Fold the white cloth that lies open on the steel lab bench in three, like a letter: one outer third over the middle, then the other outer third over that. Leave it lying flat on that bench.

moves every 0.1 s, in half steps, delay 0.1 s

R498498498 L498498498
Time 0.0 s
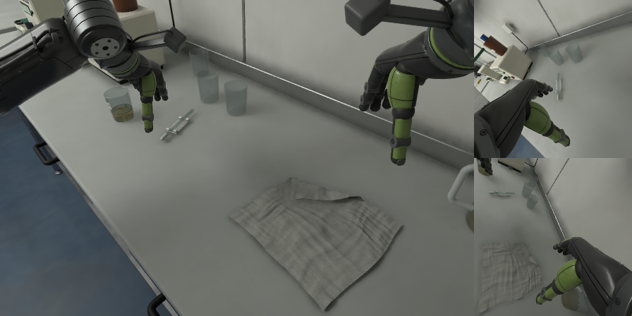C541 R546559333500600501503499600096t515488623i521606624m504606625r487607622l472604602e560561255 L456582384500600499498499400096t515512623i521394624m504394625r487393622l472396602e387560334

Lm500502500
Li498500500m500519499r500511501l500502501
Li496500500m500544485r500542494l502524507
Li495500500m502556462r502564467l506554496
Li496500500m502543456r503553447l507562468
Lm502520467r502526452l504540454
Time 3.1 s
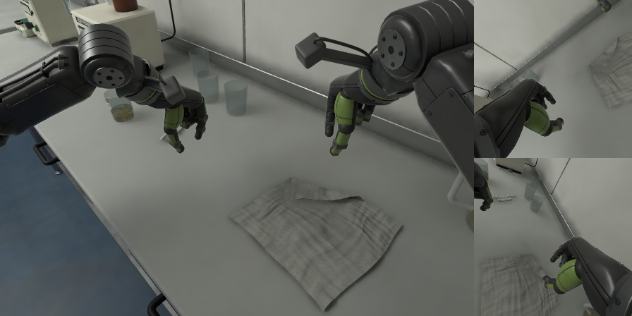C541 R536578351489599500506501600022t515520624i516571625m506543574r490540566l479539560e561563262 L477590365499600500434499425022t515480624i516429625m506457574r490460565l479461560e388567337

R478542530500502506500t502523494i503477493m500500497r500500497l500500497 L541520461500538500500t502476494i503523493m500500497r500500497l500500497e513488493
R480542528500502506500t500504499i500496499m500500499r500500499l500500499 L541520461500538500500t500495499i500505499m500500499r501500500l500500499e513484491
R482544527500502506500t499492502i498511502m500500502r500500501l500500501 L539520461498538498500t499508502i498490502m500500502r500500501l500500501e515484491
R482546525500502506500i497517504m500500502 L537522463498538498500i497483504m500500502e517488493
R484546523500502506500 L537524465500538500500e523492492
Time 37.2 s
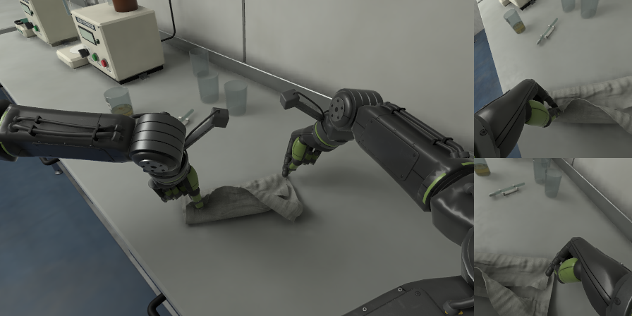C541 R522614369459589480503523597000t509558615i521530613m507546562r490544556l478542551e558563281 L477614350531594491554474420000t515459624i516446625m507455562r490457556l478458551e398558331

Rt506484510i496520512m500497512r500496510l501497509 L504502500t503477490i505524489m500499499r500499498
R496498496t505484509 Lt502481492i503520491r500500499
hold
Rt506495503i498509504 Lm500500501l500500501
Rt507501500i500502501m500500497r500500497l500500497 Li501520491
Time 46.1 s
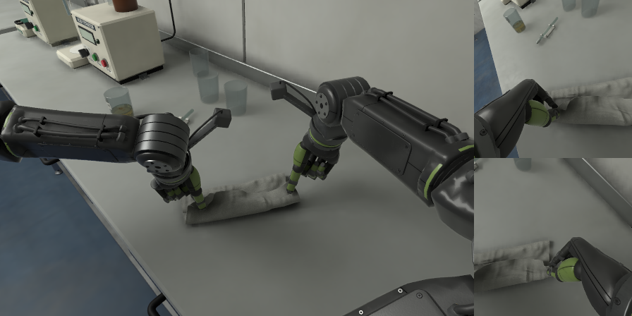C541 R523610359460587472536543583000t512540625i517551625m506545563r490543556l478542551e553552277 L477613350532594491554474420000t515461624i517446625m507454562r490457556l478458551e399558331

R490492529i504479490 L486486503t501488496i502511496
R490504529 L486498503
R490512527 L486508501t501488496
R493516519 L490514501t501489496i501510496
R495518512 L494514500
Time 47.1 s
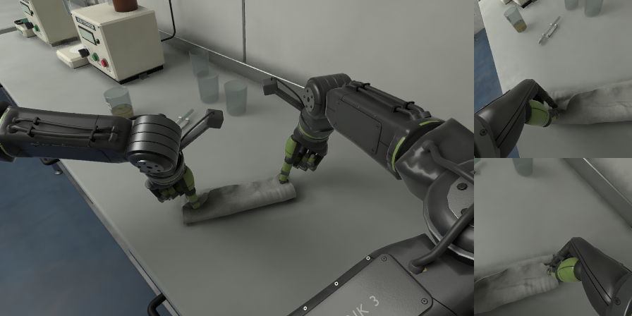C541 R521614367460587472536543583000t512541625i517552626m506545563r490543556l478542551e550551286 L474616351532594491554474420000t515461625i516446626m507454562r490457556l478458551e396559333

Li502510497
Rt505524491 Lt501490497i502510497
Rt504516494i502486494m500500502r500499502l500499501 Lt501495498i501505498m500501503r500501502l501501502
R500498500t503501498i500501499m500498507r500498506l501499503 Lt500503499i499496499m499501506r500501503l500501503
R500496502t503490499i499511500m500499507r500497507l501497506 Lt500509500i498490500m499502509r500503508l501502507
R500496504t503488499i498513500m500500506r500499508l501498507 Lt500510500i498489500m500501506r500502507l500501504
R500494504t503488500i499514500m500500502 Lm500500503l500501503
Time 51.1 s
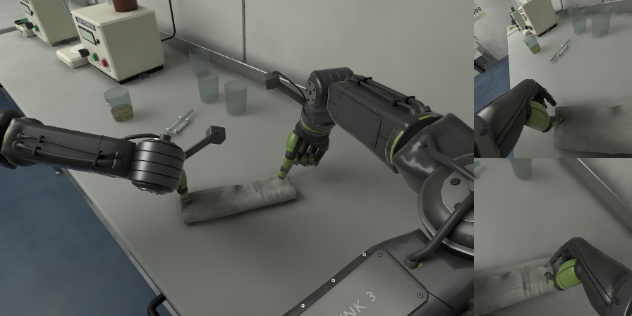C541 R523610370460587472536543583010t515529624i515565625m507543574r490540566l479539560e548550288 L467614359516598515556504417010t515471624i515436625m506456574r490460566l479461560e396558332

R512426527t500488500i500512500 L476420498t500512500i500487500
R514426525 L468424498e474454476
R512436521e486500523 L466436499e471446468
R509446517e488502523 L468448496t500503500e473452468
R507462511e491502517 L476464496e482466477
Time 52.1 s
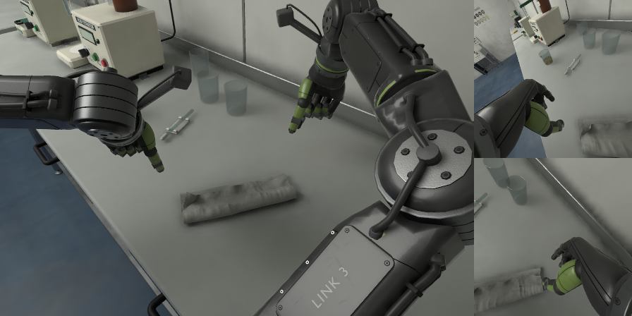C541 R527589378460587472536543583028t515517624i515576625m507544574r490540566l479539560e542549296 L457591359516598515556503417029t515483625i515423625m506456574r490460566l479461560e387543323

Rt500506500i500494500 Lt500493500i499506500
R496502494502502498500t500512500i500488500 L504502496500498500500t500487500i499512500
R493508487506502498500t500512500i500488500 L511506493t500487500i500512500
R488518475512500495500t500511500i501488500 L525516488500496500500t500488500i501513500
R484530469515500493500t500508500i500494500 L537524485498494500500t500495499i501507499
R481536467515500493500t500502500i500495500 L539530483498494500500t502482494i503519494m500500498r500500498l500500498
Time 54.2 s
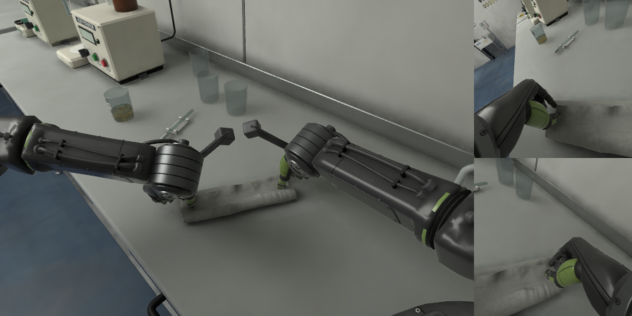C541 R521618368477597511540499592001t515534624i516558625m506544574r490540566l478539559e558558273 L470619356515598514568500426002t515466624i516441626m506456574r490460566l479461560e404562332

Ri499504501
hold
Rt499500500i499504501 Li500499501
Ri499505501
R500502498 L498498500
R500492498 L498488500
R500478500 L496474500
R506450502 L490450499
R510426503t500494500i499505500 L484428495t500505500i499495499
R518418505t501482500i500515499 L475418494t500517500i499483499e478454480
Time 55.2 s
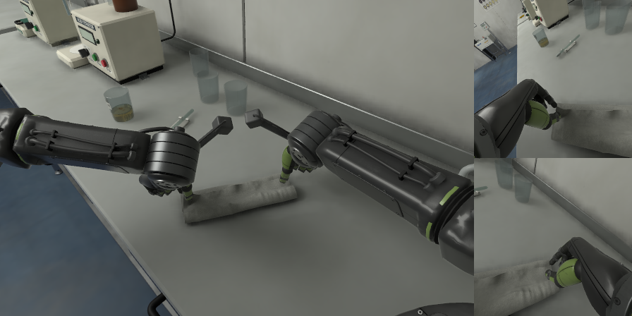C541 R523609368476597511540500591004t515534624i515562626m506544574r490540566l478539559e557556271 L468609356515598514568500426003t515467624i516440626m506456574r490460566l479461560e401558330

R525422508 L467422495e474442472
R529434510t500488500 L465436495e472450474
R527448510i500504500 L467450495
R521464506 L476464498
R512478505 L484478499t500501500e491482489
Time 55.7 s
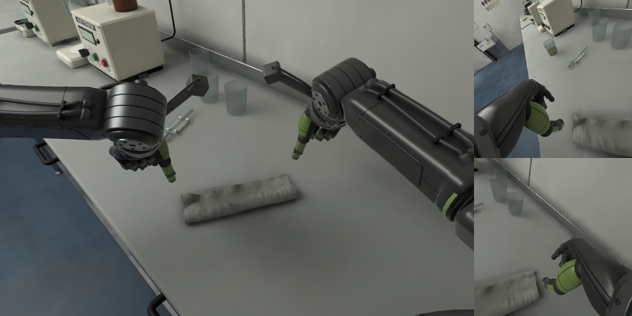C541 R530593370476597511540500592028t515517624i515577625m506544574r490540566l478539559e556554270 L460594355515598514568500426028t515483624i515423625m506456574r490460566l479461560e394547325

R504490502 L492490499e499484488
Le504494494
hold
hold
hold
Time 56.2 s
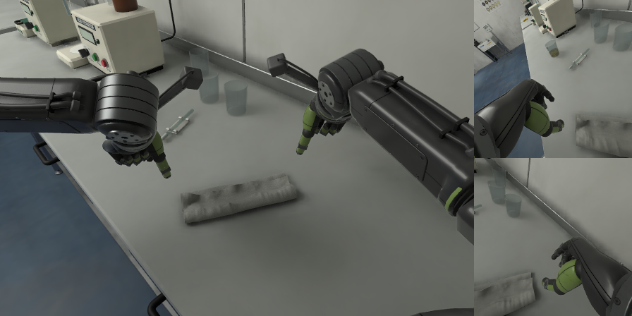C541 R531593371477597511540500592028t515517624i515577625m506544574r490540566l478539559e556554270 L460593355515598514568500426028t515483624i515423625m506456574r490460566l479461560e393545324

hold
hold
hold
hold
hold
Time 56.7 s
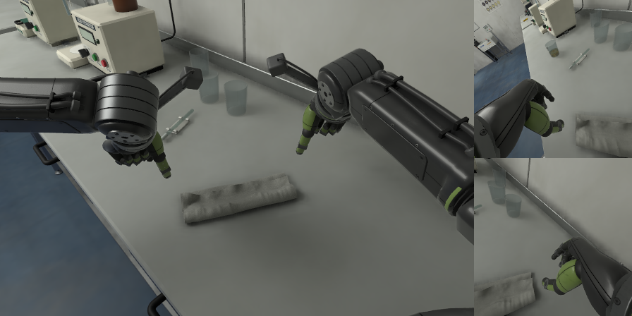C541 R531593371477597511540500592028t515517624i515577625m506544574r490540566l478539559e556554270 L460593355515598514568500426028t515483624i515423625m506456574r490460566l479461560e393545324

done
